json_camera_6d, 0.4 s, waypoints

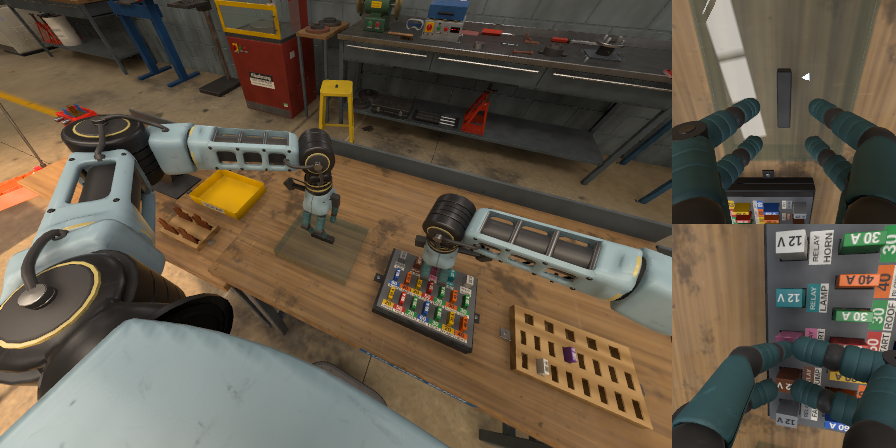R 255 100 567, 28 49 83, -39 84 -37, 0, tips 1 0 132, 19 13 106, -19 12 106, -19 -12 105. L -37 0 598, 0 61 79, 42 -72 55, 38, tips 19 27 131, 19 -27 131, -19 -27 131, -19 27 131. Base. Camera 586, 0 -61 -79
{"right": {"position": [0.255, 0.100, 0.567], "rotation": [0.879, 0.216, -0.426, -0.387, 0.844, -0.371], "gripper": 0.000, "thumb": [0.001, 0.000, 0.132], "index": [0.019, 0.013, 0.106], "middle": [-0.019, 0.012, 0.106], "ring": [-0.019, -0.012, 0.105]}, "left": {"position": [-0.037, 0.000, 0.598], "rotation": [-0.909, -0.329, 0.257, 0.417, -0.723, 0.551], "gripper": 0.038, "thumb": [0.019, 0.027, 0.131], "index": [0.019, -0.027, 0.131], "middle": [-0.019, -0.027, 0.131], "ring": [-0.019, 0.027, 0.131]}, "base": [0.000, 0.000, 0.000]}

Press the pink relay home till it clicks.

{"right": {"position": [0.255, 0.112, 0.579], "rotation": [0.880, 0.217, -0.422, -0.387, 0.844, -0.373], "gripper": 0.000, "thumb": [0.001, 0.000, 0.133], "index": [0.019, 0.013, 0.106], "middle": [-0.019, 0.012, 0.106], "ring": [-0.019, -0.013, 0.105]}, "left": {"position": [-0.035, 0.000, 0.597], "rotation": [-0.909, -0.330, 0.255, 0.417, -0.722, 0.551], "gripper": 0.038, "thumb": [0.019, 0.027, 0.130], "index": [0.019, -0.027, 0.131], "middle": [-0.019, -0.027, 0.131], "ring": [-0.019, 0.027, 0.131]}, "base": [0.000, 0.000, 0.000]}
